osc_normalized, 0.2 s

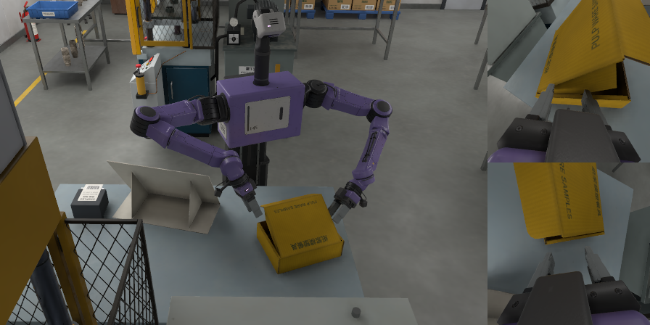R 442 -176 997, 34 34 -88, 93 2 36, 61. L 510 125 929, 30 -77 -57, -89 0 -46, 55. Base. Camera 1566 -654 2047, -77 30 -56, 35 94 1

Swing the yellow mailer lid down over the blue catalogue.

[-0.085, 0.159, 0.163, -0.053, 0.055, -0.024, -0.29, 0.000, 0.000, 0.000, 0.000, 0.000, 0.000, -0.17, 0.000, 0.000, 0.000]
